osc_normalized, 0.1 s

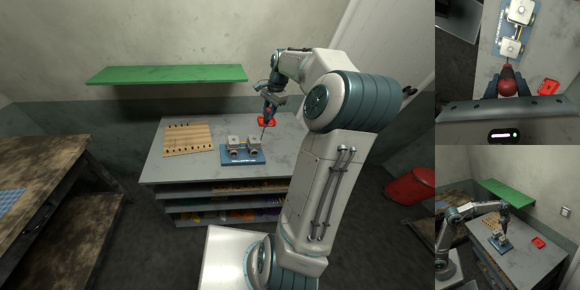R 593 5 289, 0 -1 -100, 85 52 0, 31. Camera 3 161 672, 69 9 -72, 13 -99 0

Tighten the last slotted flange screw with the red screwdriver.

[0.003, 0.003, 0.000, -0.004, 0.000, -0.333, 0.59]
